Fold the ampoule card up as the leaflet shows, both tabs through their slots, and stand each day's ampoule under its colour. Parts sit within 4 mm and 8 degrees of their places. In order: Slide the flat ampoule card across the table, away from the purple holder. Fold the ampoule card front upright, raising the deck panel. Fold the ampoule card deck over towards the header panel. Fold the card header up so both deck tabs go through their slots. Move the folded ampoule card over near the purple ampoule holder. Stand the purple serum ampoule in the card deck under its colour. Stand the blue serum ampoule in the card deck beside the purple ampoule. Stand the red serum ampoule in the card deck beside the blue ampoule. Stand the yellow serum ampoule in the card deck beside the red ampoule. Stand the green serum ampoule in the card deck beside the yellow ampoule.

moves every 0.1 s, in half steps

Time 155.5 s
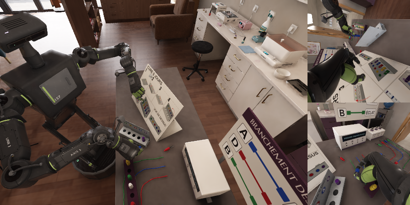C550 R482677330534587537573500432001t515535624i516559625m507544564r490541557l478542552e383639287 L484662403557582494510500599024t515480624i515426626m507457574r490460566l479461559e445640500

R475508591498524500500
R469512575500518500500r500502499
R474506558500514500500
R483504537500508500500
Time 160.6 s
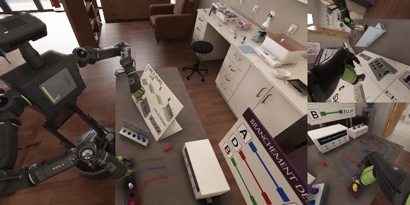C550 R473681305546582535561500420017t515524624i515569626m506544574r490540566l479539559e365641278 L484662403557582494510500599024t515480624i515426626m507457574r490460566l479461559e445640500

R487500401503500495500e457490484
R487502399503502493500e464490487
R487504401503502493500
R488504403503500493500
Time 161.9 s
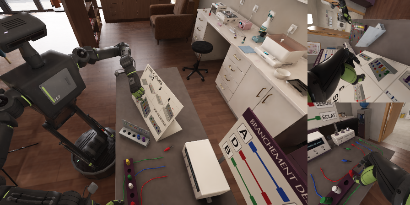C550 R470684264552577538560500420017t515524624i515569626m506544574r490540566l479539559e354638274 L484662402557582494510500599024t515480624i515426626m507457574r490460566l479461559e445640500

hold
hold
R498498502
R499498504
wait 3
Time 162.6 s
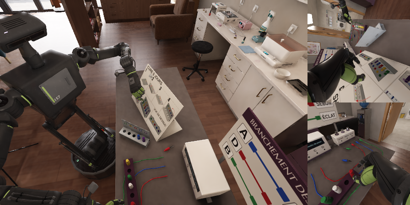C550 R470684265552577538560500420017t515524624i515569626m506544574r490540566l479539559e354638274 L484662402557582494510500599024t515480624i515426626m507457574r490460566l479461559e445640500

R512506510t500502500i500495499
R523514517t500507499i501491498m500500498r500500498l500500499e527502506
R525518519t500502500i500497500m499500500r500500499l500499500
R520518515t500504501i500497501m500500501r500500501l500500501
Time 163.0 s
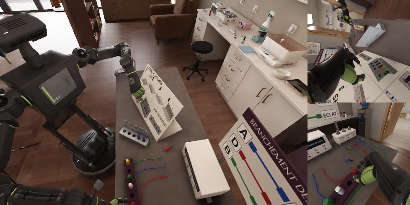C550 R474687268551577538560500420010t515528624i515563625m506544573r490540565l478539559e359639275 L484662402557582494510500599024t515480624i515426626m507457574r490460566l479461559e445640500

R512518510t500508501i500498501m500500501r500500501
R505516505t500504500i500495500
Rt500506500i501495500
Rt500505498i501494498l501500499
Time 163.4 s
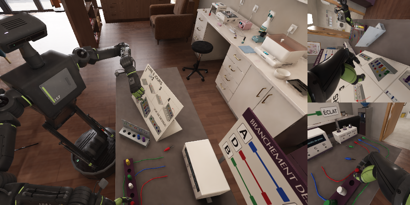C550 R476691269551577538560500420004t515533625i516560626m506543574r490540566l478539560e361641276 L484662402557582494510500599024t515480624i515426626m507457574r490460566l479461559e445640500

Rt501510497i502490497m500500497r500500497l501500498
Rt501513495i502487495l501500497
Rm500500497r500500497
Rt501512496m500500497r500500497l500500497
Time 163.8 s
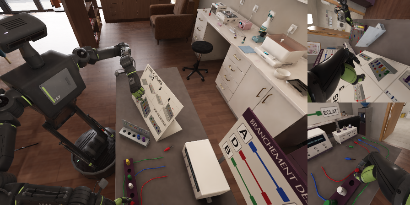C550 R476691269551577538560500420001t515535624i516559625m506544571r490540563l479539557e361641276 L484662402557582494510500599024t515480624i515426626m507457574r490460566l479461559e445640500

Rm500500497r500500497
R498496500m500500497r500500497l500500498
Rm500500497r500500497l500501498
hold
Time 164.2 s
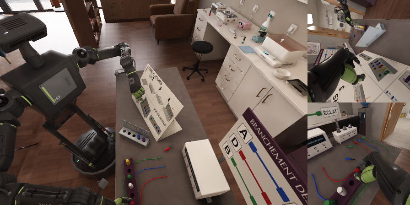C550 R476690269552577538560500420001t515535624i516559625m506544567r490540560l479540554e361641276 L484662402557582494510500599024t515480624i515426626m507457574r490460566l479461559e445640500

Rm500500497r500501498l500501498
hold
R498484500m500500497r500501498l500501498
R498460502
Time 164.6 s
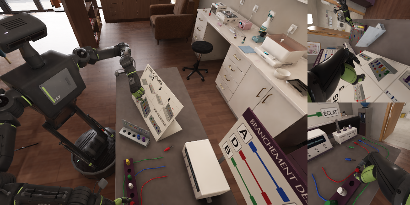C550 R476688269552577538560500420001t515535624i516559625m507544564r490541557l478541552e361640276 L484662402557582494510500599024t515480624i515426626m507457574r490460566l479461559e445640500

R498440502
R498434502t502512496m500501499r499502499
R497434507
R494440517
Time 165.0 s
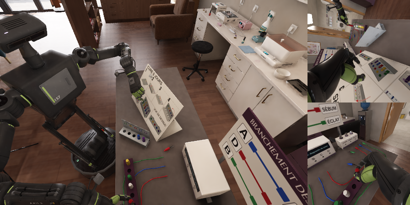C550 R476674270552577538560500420002t515535624i516559625m507545563r490542556l478542551e359635274 L484662402557582494510500599024t515480624i515426626m507457574r490460566l479461559e445640500

R493452535502498500500
R488470556e489484496
R485484577
R483488593
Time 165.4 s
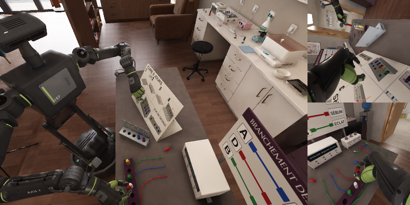C550 R473669284551577539560500420002t515535624i516559625m507545563r490543556l478542551e357632273 L484662402557582494510500599024t515480624i515426626m507457574r490460566l479461559e445640500

R480492600
R481494602
R481500602500498500500
R481504602
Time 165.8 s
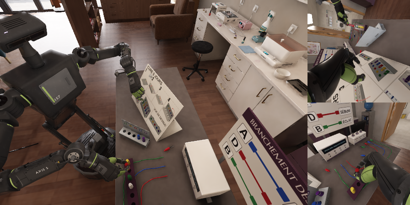C550 R468668306552576539560500420002t516535624i516559625m507545563r490543556l478542551e358635274 L484662403557582494510500599024t515480624i515426626m507457574r490460566l479461559e445640500

R481510602e528514510
R480516600e537516515
R482520600e543518518
R484522599500498502500e548526523
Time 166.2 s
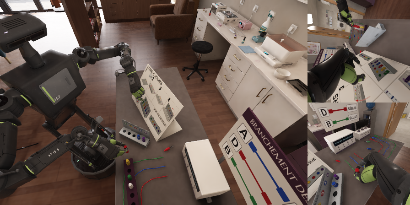C550 R464672328552576539561500420002t516535624i516559625m507545563r490543556l478542551e365639277 L484662403557582494510500599024t515480624i515426626m507457574r490460566l479461559e445640500

R492524598e557532532
R504524594e564530539
R514524583e563526541
R521520564e554522541
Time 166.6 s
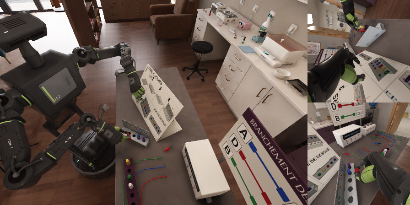C550 R465677347551577539561500421002t516535624i516559625m507545563r490543556l478542551e378645285 L484662403557582494510500599024t515480624i515426626m507457574r490460566l479461559e445640500

R519516546e541516532
R512508529
R506504513
hold
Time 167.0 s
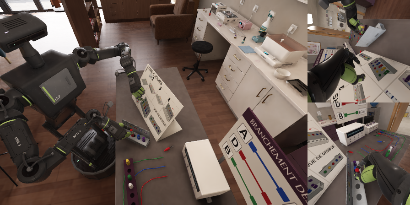C550 R468680353551577540561500421002t516535624i516559625m507545563r490543556l478542551e384648291 L484662403557582494510500599024t515480624i515426626m507457574r490460566l479461559e445640500

hold
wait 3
R497498496
hold
hold
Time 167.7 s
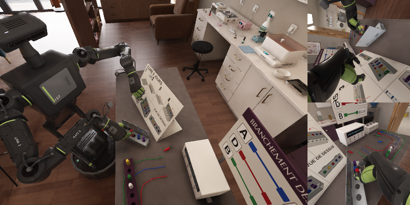C550 R468680353551576540561500421002t516535624i516559625m507545563r490543556l478542551e384648291 L484662403557582494510500599024t515480624i515426626m507457574r490460566l479461559e445640500

R496498499
hold
R498498500
R510504501509500507500
R518510501520500515500
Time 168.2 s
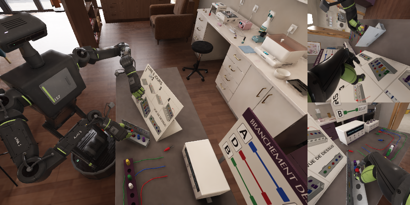C550 R469681353548577543561507421002t516535624i516559625m507545563r490543556l478542551e384648291 L484662403557582494510500599024t515480624i515426626m507457574r490460566l479461559e445640500

R518512497525500517500
R509514491522500515500
R503512492513500508500
R499508494
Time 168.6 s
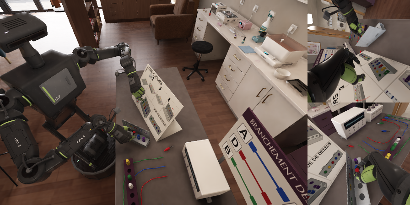C550 R472684353540575553560522423002t516535624i516559625m507545563r490543556l478542551e384649291 L484662403557582494510500599024t515480624i515426626m507457574r490460566l479461559e445640500

R499502494
R501500494
R496502501491500493500e505498503
R491506509482500486500
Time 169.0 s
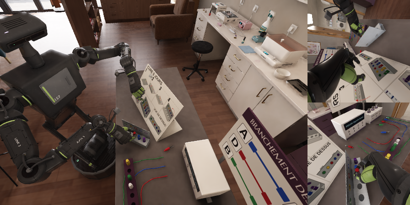C550 R472685352543576549560516422002t516535624i516559625m507545563r490543556l478542551e384649291 L484662403557582494510500599024t515480624i515426626m507457574r490460566l479461559e445640500

R488512514480500485500
R488518514482500486500
R489520510484500490500
R493520505491500493500
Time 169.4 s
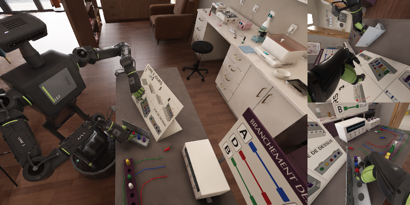C550 R470689354550577540561501421002t516535624i516559625m507545563r490543556l478542551e384653293 L484662403557582494510500599024t515480624i515426626m507457574r490460566l479461559e445640500

R496514501
R496508501t502509497i501491497
R496504499t500503499i500497499
R498502498498500500500t500499500i500501500
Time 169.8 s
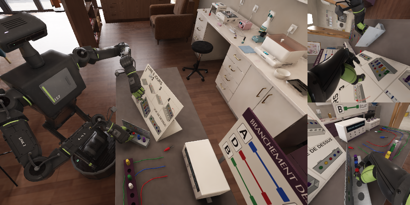C550 R470691355551576540561500421003t516534624i516559625m507545563r490543556l478542551e384655294 L484662403557582494510500599024t515480624i515426626m507457574r490460566l479461559e445640500

Rt500497500i500503500
R498500498500500500500t500495500i500505500
Rt499494500i499506500m500499505r500500503l500498504
Rt499496500m500499504r500499504l500499503
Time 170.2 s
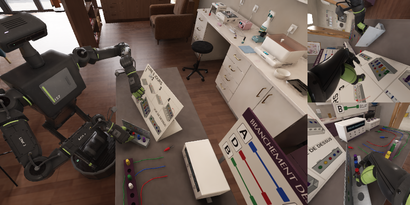C550 R470692354551577539561500421011t516528624i515565625m507544565r490542558l478540553e384655294 L484662403557582494510500599024t515480624i515426626m507457574r490460566l479461559e445640500

R496494499m500499507r500498507l501498506
R487482492r500499504l501499504e494486489
R477468481t500497500i500503500m500501504r500500503l501499504e487478478
R477468467m500501503r500500502e478478473
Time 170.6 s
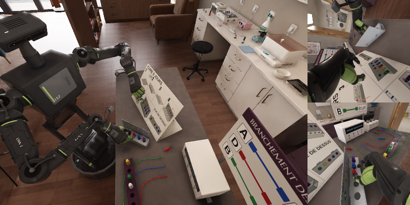C550 R467687352551577539561500421015t515526624i515568625m507544571r490541563l479539558e382652291 L484662403557582494510500599024t515480624i515426626m507457574r490460566l479461559e445640500

R481474456r500500502e469480470
R483474440m499500502r500500502l500500501e458476464
R480476422500502500500e445472457
R479478412m500500501r500499501e435472457
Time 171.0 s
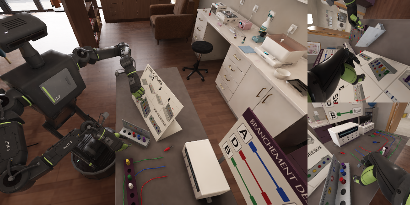C550 R464682337551577539561500420017t515525624i515570625m506544573r490541565l478539560e373647283 L484662403557582494510500599024t515480624i515426626m507457574r490460566l479461559e445640500

R478484404m500500501e430472462
R476498406e431478468
R479504414e438484477
R483508428e451490485
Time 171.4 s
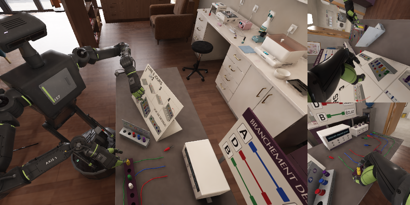C550 R461683317551577539561500420017t515525624i515570625m506544574r490540566l478539560e358642276 L484662403557582494510500599024t515480624i515426626m507457574r490460566l479461559e445640500

R486506445500502498500e464490489
R489506465e477494493
R495500481e485498496
R497500492
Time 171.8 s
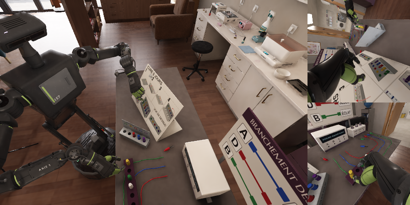C550 R459684310552576538560499420017t515525624i515570625m506544574r490540566l478539560e352641274 L484662403557582494510500599024t515480624i515426626m507457574r490460566l479461559e445640500

hold
hold
R498498500
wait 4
R498498502
hold
hold
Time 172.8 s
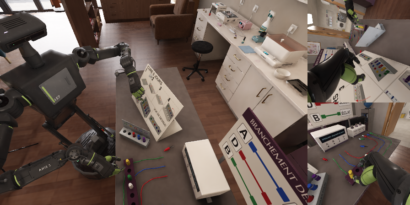C550 R459684310552576538560499420017t515525624i515570625m506544574r490540566l478539560e352641274 L484662403557582494510500599024t515480624i515426626m507457574r490460566l479461559e445640500

hold
R510506511t500502500i500497500
R521514519t501506499i501493499m500500498r500500498l501501498
R525518521t500502500i500497500m500499500r500501500l501500500
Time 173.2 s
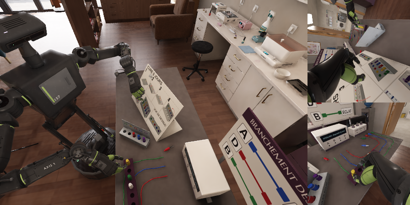C550 R462686313552577538560500420012t516528624i516566625m506544573r490540565l479539559e355642275 L484662403557582494510500599024t515480624i515426626m507457574r490460566l479461559e445640500

R521520517500500500500t500506499i500494499m500500499r500500499l500500499
R514518512t499507501i499497501m500500502r500500501l500500501
R505516507t500507501i500497501
R500508502t500502501i500496501m500500501
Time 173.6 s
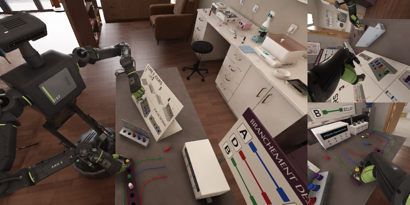C550 R465691315552577538560500420003t515534625i515563626m506543574r490540566l479539559e359646277 L484662403557582494510500599024t515480624i515426626m507457574r490460566l479461559e445640500

Ri500497499
Rt500505498i501492497m500500499r500500499l500500499
Rt501512496i502489496m500500497r500500497l500500497
R498494500t501514495i502488496l501500497
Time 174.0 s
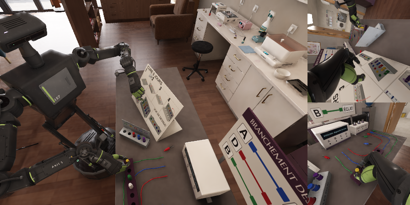C550 R465691315552577538560500420002t515535624i516559625m506544572r490540564l478539557e360646277 L484662403557582494510500599024t515480624i515426626m507457574r490460566l479461559e445640500

R498480500m500500497r500500497
R498464500m500500497r500500497l501501498
R497458505m500500497l501501498e503476493
R496460511m500500497r500500497l500500498
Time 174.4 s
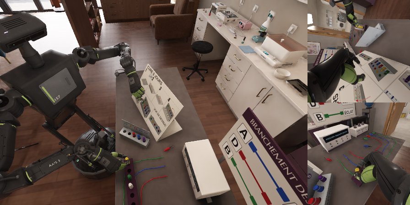C550 R465684316552577538560499420001t515535624i516559625m506544569r490540561l479540555e360643276 L484662403557582494510500599024t515480624i515426626m507457574r490460566l479461559e445640500

R495468523m500500497l500500498
R496478539m500500497r500501497l500500498
R495480561500498500500
R491480578m500500497r500501498l500501498
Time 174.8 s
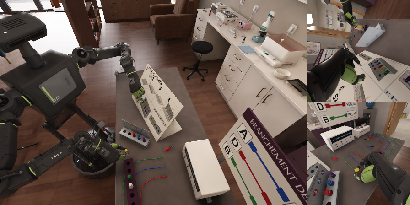C550 R464678326552577539560499420001t515535624i516559625m506544566r490541558l479540552e364642277 L484662403557582494510500599024t515480624i515426626m507457574r490460566l479461559e445640500

R489486591500498500500e550506521
R489494593e554510526
R491500588500498500500t502512496m500501499r499501499l500501499e555516532
R490506584e552522535
